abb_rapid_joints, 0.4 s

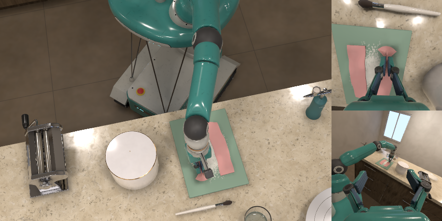R joints 6 -35 144 72 69 50, 257 -71 1247, 34 94 -7, 90 -30 33, 96. L joints 24 50 40 156 -72 28, 605 527 948, 12 15 -98, 76 -65 -1, 4. Torso joints 529. Camera 1045 783 2448, -33 -28 -90, -55 83 -5
T_ROB_R: MoveAbsJ [6.5,-34.8,144.1,72.1,69.4,50.4], vmax, fine, tool0;
T_ROB_R: g_MoveTo 96.0;
T_ROB_L: MoveAbsJ [24.2,50.3,39.6,156.1,-72.2,27.5], vmax, fine, tool0;
T_ROB_L: g_MoveTo 3.7;
Set_torso [529.3];

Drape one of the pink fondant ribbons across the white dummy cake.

T_ROB_R: MoveAbsJ [6.2,-34.7,144.1,72.2,69.1,50.4], vmax, fine, tool0;
T_ROB_L: MoveAbsJ [18.4,37.8,62.5,144.9,-56.6,41.9], vmax, fine, tool0;
T_ROB_L: g_MoveTo 6.3;
